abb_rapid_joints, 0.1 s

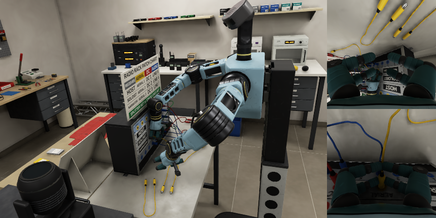R joints 79 3 -106 62 86 -69 -31, 509 15 903, 3 0 -100, -5 100 0, 0, tips 19 -5 107, 19 7 108, -19 12 108, -19 -12 108. L joints -13 93 -33 129 -123 14 93, 367 247 924, 43 -48 -77, 74 67 0, 21, tips 19 18 109, 19 -19 109, -19 -19 109, -19 19 109. Torso joints 804. Base. Camera -21 1137 1607, 36 -85 -38, -93 -36 -8
T_ROB_R: MoveAbsJ [78.8,2.9,-106.5,62.0,86.3,-68.9,-31.5], vmax, fine, tool0;
T_ROB_R: g_MoveTo 0.0;
T_ROB_R: Set_thumb [18.6,-4.8,107.3];
T_ROB_R: Set_index [18.6,6.5,107.6];
T_ROB_R: Set_middle [-18.6,11.9,107.8];
T_ROB_R: Set_ring [-18.6,-11.7,108.0];
T_ROB_L: MoveAbsJ [-13.1,93.0,-32.8,128.7,-122.6,13.7,92.7], vmax, fine, tool0;
T_ROB_L: g_MoveTo 20.8;
T_ROB_L: Set_thumb [18.6,18.5,109.1];
T_ROB_L: Set_index [18.6,-18.6,108.8];
T_ROB_L: Set_middle [-18.6,-18.8,108.9];
T_ROB_L: Set_ring [-18.6,18.7,108.7];
Set_torso [803.9];
Set_base [0.0,0.0,0.0];

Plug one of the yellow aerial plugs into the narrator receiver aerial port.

T_ROB_R: MoveAbsJ [78.8,3.1,-106.6,62.6,86.2,-68.9,-31.1], vmax, fine, tool0;
T_ROB_R: Set_thumb [18.6,-2.8,105.3];
T_ROB_R: Set_index [18.6,1.5,102.6];
T_ROB_R: Set_middle [-18.6,3.9,102.8];
T_ROB_R: Set_ring [-18.6,-4.7,103.0];
T_ROB_L: MoveAbsJ [-13.0,93.2,-32.9,128.9,-123.0,13.6,93.2], vmax, fine, tool0;
T_ROB_L: g_MoveTo 20.5;
T_ROB_L: Set_thumb [18.6,18.2,109.0];
T_ROB_L: Set_middle [-18.6,-18.1,108.7];
T_ROB_L: Set_ring [-18.6,18.7,108.6];
Set_base [-0.1,0.0,0.0];
